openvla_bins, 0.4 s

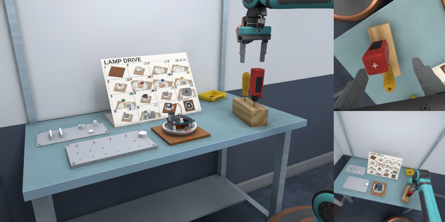R 332 -202 1037, 2 95 32, -99 7 -14, 70. Base. Camera 410, -3 -95 -32

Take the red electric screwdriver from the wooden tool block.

145 149 139 128 128 128 163 128 128 128
